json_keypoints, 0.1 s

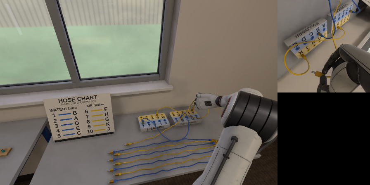R 679 -461 210, 81 -48 -33, 31 84 -44, 0, tips 24 53 155, 26 79 158, 9 64 89, -15 61 79, -31 59 72. Base. Camera 29 139 775, 82 -15 -56, -18 -98 0
{"arm": {"points": [582.0, -403.8, 249.6, 676.2, -469.8, 214.1, 682.5, -453.1, 205.2], "thumb": [24.2, 52.6, 154.8], "index": [25.8, 78.7, 158.0], "middle": [9.3, 63.5, 89.0], "ring": [-14.6, 61.1, 79.5], "little": [-31.1, 59.2, 72.3]}, "base": [0.0, 0.0, 0.000]}

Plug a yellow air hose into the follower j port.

{"arm": {"points": [599.4, -388.7, 246.5, 689.1, -461.0, 211.4, 697.9, -443.9, 204.5], "thumb": [28.6, 74.2, 143.3], "index": [31.3, 56.0, 143.2], "middle": [9.3, 63.2, 89.3], "ring": [-15.0, 61.6, 78.9], "little": [-30.3, 58.9, 72.9]}, "base": [0.0, 0.2, 0.000]}
